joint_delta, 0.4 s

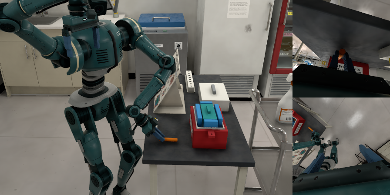R joints -6 132 36 93 -44 109 -153, 345 -335 571, 0 0 -100, 0 -100 0, 110. L joints 71 -5 -124 84 -137 92 -36, 428 19 30, 56 40 -73, -58 81 0, 17. Torso joints 461. Base. Camera 1134 -951 880, -57 68 -46, 78 63 -2

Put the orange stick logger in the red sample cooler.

L552579587569597442424494
